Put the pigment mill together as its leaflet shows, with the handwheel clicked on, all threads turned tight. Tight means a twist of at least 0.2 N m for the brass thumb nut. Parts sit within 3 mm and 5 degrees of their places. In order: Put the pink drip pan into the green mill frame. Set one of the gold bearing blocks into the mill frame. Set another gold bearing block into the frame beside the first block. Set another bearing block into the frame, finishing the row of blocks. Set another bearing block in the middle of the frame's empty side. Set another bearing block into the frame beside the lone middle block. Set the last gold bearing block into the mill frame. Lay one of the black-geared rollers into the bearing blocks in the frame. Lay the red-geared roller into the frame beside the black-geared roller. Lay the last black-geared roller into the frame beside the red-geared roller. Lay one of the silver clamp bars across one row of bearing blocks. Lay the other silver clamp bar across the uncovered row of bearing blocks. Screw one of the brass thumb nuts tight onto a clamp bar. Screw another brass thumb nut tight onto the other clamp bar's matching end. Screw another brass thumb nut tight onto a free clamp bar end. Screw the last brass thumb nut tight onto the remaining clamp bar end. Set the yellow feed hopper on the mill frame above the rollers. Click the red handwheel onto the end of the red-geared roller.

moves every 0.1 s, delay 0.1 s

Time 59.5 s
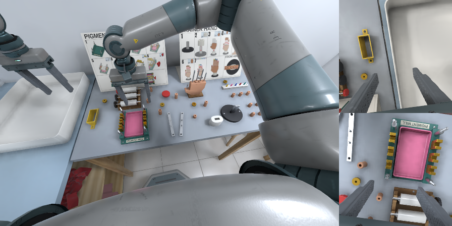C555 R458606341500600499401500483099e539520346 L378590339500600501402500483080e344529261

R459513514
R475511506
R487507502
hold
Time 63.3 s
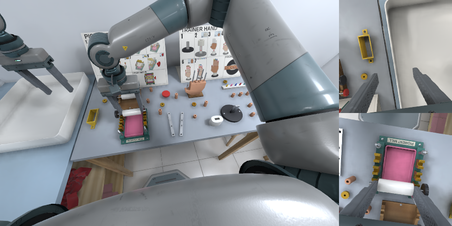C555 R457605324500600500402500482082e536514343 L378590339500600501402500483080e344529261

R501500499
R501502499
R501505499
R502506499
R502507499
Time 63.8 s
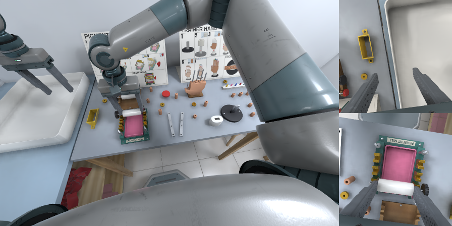C555 R457607324500600500402500482082e536515344 L378590339500600501402500483080e344529261

R502506500
R501507500
R501506499
R501504499
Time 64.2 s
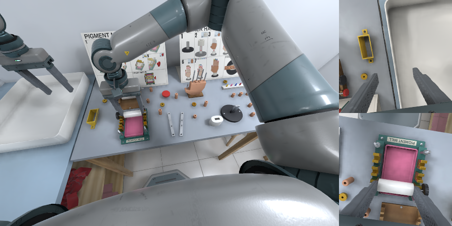C555 R457609324500600500402500482082e536516344 L378590339500600501402500483080e344529261

hold
hold
hold
R501499499500500500511
hold
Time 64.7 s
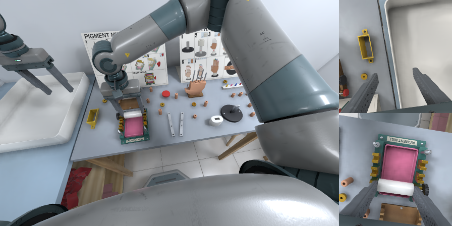C555 R457610324500600500402500482086e536516344 L378590339500600501402500483080e344529261

hold
R501497500
R501486501
R499473505
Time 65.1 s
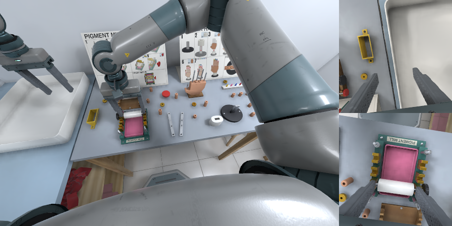C555 R457609324500600500402500482093e536516344 L378590339500600501402500483080e344529261

R494464519
R489464535500500500506e501491497
R483478552e495502499
R480494564
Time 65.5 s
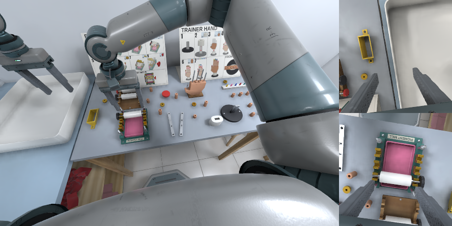C555 R455600330500600500402500482099e536513343 L378590339500600501402500483080e344529261

R478510570
R477520572501500501500
R478525570
R479527567
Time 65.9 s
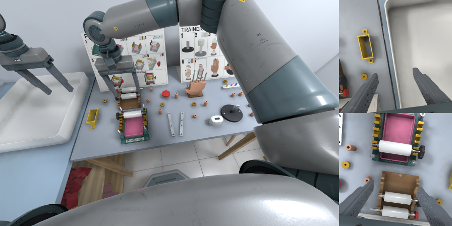C555 R446603354500600499402500482099e530522344 L378590339500600501402500483080e344529261

R483525556
R486521544
R492513527502501500500
R496507514
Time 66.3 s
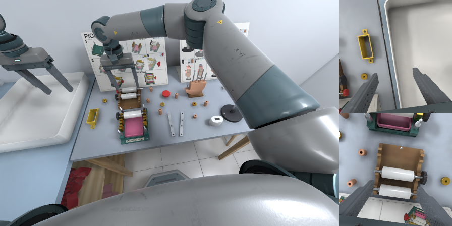C555 R442609369500600499402500482099e522531343 L378590339500600501402500483080e344529261

hold
hold
hold
hold
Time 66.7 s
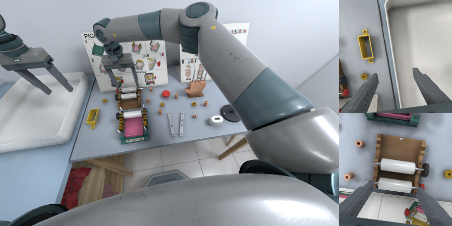C555 R441611371500600500401500483099e521531343 L378590339500600501402500483080e344529261

R502507500500499500500
R502514501
R502516501
R501511500
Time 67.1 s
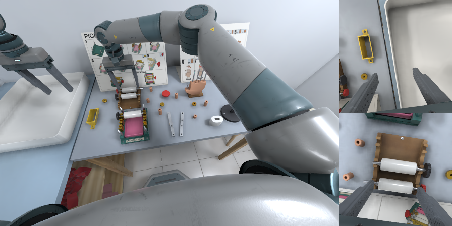C555 R441614372500600500402500482099e521534344 L378590339500600501402500483080e344529261

hold
R501501499500500501460
R501500499500500501460
R502499500500500501460
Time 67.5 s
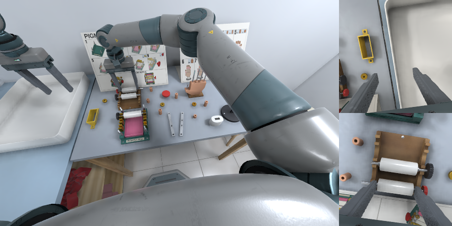C555 R441615372500600500402500482082e521534344 L378590339500600501402500483080e344529261

R501499499500500500490
R501497499500500500490
R502486499500500500490
R502472497e500483497
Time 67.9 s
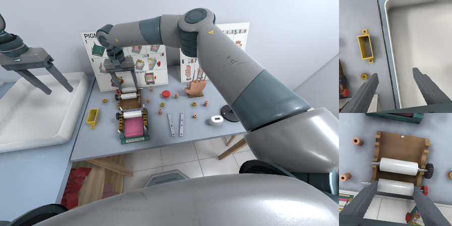C555 R441615371500600500402500482082e521534344 L378590339500600501402500483080e344529261

R505459488
R508452476
R513456460
R517462447
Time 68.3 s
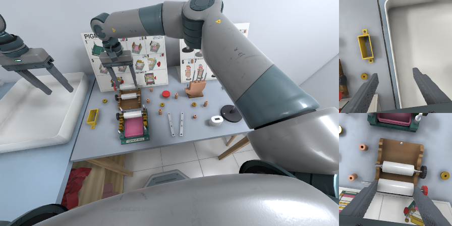C555 R443603366500600500402500482082e525525343 L378591339500600501402500483080e344529261

R521472436
R524479428e526470498
R525484423e523472496
R526487422e518474495
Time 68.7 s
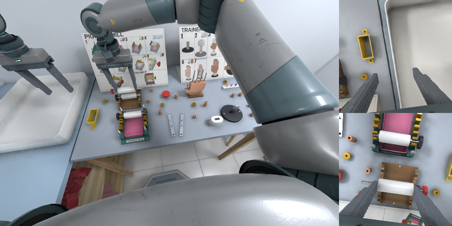C555 R449595346499600501402500482082e533514343 L378591339500600501402500483080e344529261

R525492425e513477494
R523498431
R519510441
R516521452
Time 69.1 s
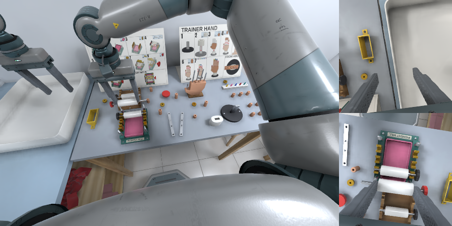C555 R456594325500600501402500482082e537507341 L378590339500600501402500483080e344529261

R511530467
R507532480
R504524490
hold
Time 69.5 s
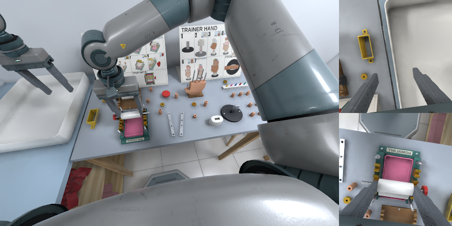C555 R458603317500600500402500482082e535511342 L378590339500600501402500483080e344529261

hold
hold
hold
hold
R500500499
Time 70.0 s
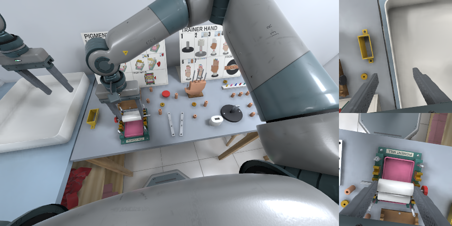C555 R458605316500600500402500482082e535512342 L378590339500600501402500483080e344529261

R500502499
R501503499
R501505499
R501506499
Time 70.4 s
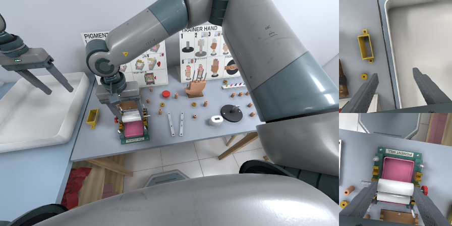C555 R458606316500600500402500482082e535513343 L378590339500600501402500483080e344529261

R501507499
R501507500
R501506500
R502505499
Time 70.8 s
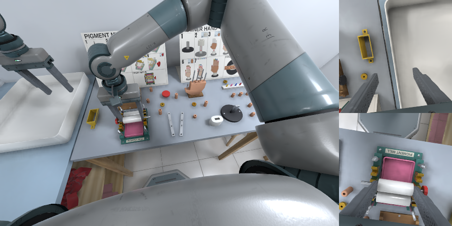C555 R458609316500600500402500482082e534514343 L378590339500600501402500483080e344529261

hold
hold
R501500499
hold
hold
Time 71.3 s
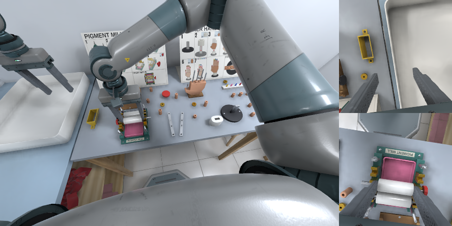C555 R458610316500600500402500482082e534515343 L378590339500600501402500483080e344529261

R501500499500500500511
R501499499
hold
R501496500
R500484503e504491498
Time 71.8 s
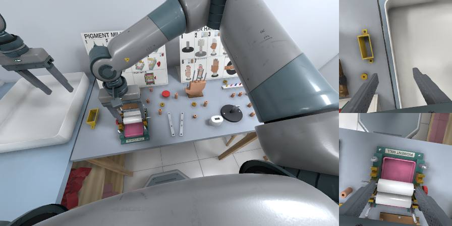C555 R458610316500600500402500482093e534515343 L378590339500600501402500483080e344529261

R497471510500500501506e505486496
R491466527
R484470546
R478487563
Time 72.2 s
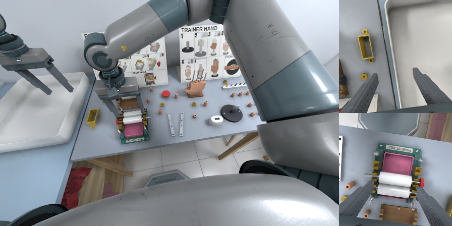C555 R456601323500600500402500482099e536511343 L378590339500600501402500483080e344529261

R475504573
R474519577e479532505
R475527575501501500500
R479527564
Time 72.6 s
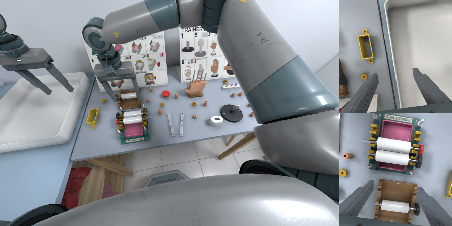C555 R447604345500600498402500482099e531519344 L378590339500600501402500483080e344529261

R484522550
R491515532
R495508517
hold
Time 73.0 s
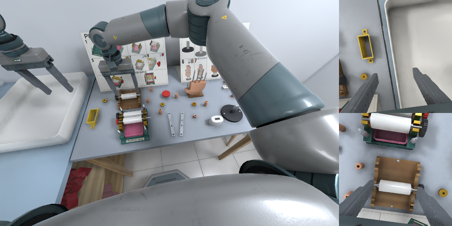C555 R443610358500600499401500483099e526526344 L378590339500600501402500483080e344529261

hold
hold
hold
R502508500501499500500
R502516501
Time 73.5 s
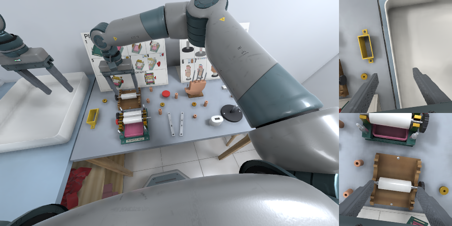C555 R443610359500600500401500483099e526527344 L378590339500600501402500483080e344529261

R502518501
R502513501
hold
R501501500500500500460
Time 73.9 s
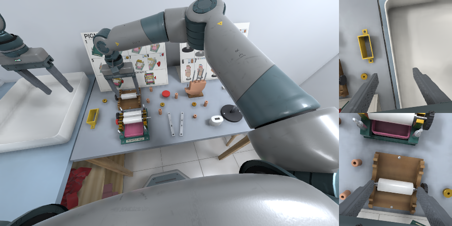C555 R443615359500600500402500482099e525530345 L378590339500600501402500483080e344529261

R501500499500500500460
R501499499500500500460
R501499499500500500490
R501497499500500500490
R501486497500500500490
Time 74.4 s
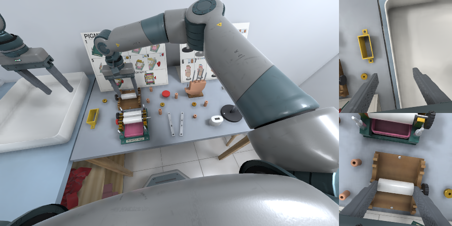C555 R443615359500600500402500482082e525530345 L378590339500600501402500483080e344529261

R503472494
R507461482
R512456467
R517457451e518463495
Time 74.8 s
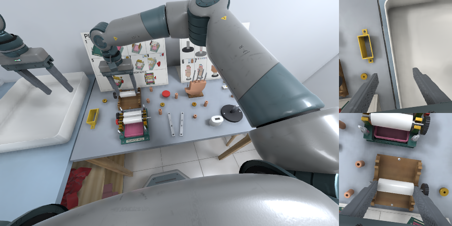C555 R444606355500600500402500482082e528524344 L378590339500600501402500483080e344529261

R520460439e519462494
R523465430e518462492
R525471425
R527480422
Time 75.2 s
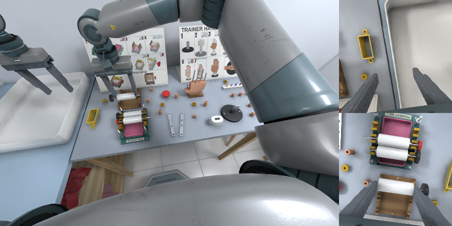C555 R451594333500600501402500482082e534511342 L378590339500600501402500483080e344529261

R527491422
R524507430e500487495
R520522442
R514532460
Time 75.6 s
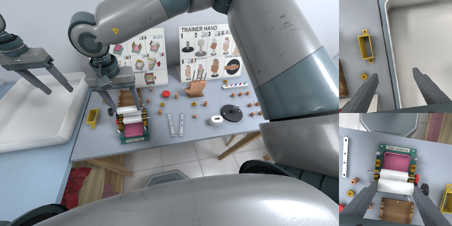C555 R458596315500600501402500482082e535505340 L378590339500600501402500483080e344529261

R509534476
R505525489
R502514495
hold
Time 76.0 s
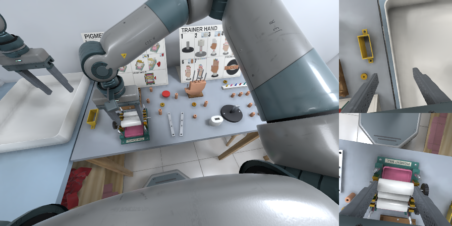C555 R460605309500600500402500482082e533509341 L378591339500600500402500483080e344529261

hold
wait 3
R501500499
R501502499
R501505499
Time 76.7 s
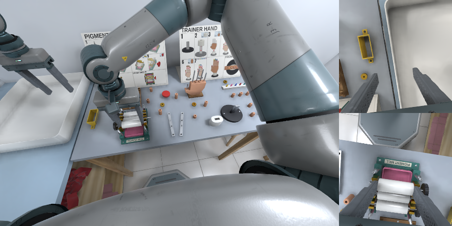C555 R460606309500600500402500482082e533510341 L378591339500600501402500483080e344529261

R501506500
R501506500
R501506499
R501506499
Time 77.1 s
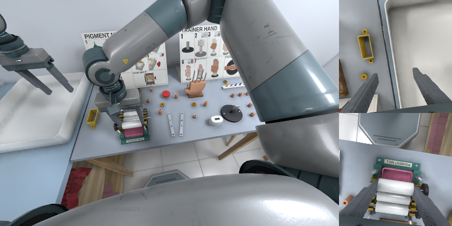C555 R460608309500600500402500482082e532511341 L378591339500600501402500483080e344529261

R502506499
R502504499
hold
R501500499
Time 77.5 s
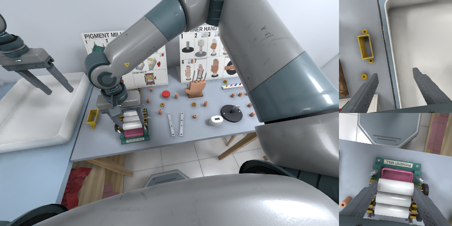C555 R460610309500600500402500482082e532512342 L378591339500600501402500483080e344529261

hold
hold
R501500499500500500511
R501499499
hold
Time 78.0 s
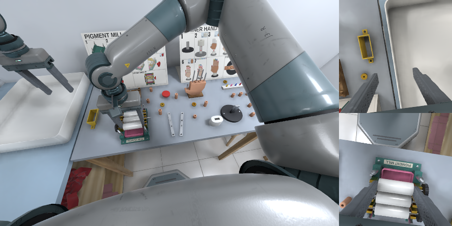C555 R459610309500600500402500482093e532513342 L378591339500600501402500483080e344529261

hold
hold
R501498500
R502491500
R504479501e507486496
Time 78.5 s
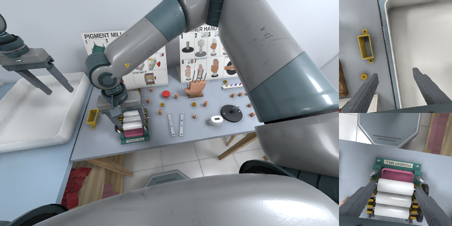C555 R460610309500600500402500482093e532512342 L378591339500600501402500483080e344529261

R513470504500501500500e519481497
R526467509500503500500
R542475516500505500460
R556489522500507500460
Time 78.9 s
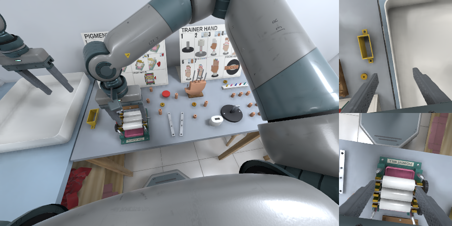C555 R464601311500600500401500484093e541506341 L378590339500600501402500483080e344529261

R566503526500509500460e570503508
R571512528500510500468e574508506
R573517528500511500500e576511503
R574519528500511500500e577516500
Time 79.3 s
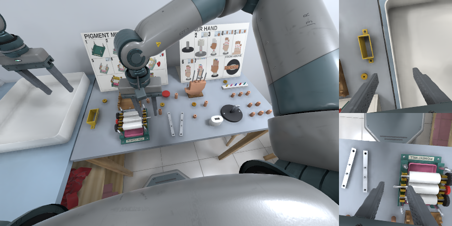C555 R483602319499600500400499493031e563507343 L378590339500600501402500483080e344529261

R573520527500510499500e577518497
R572520527500510499500e576521493
R566518524500509499500e568518489
R555515520500508499500
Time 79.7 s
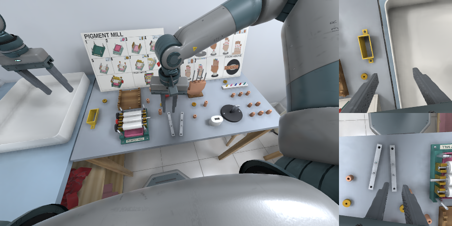C555 R505608328499600500400499504031e587513342 L378590339500600501402500483080e344529261

R539511514
R522506508500503499500
hold
R504500501
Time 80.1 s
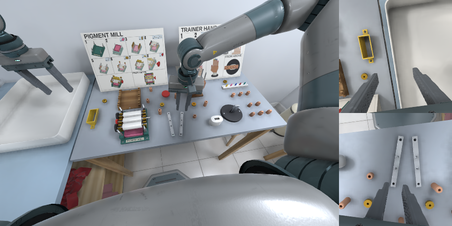C555 R517612333500600500400500510031e596516340 L377590339500600501402500483080e343529261

hold
hold
hold
R501512500
R500524500500500501500
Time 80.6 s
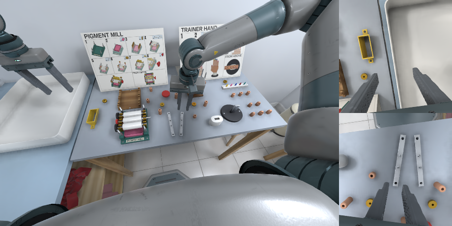C555 R517612333500600500401500510031e597516340 L378590339500600501402500483080e344529261

R500533500
R501532500e495520508
R501524500
R501515499
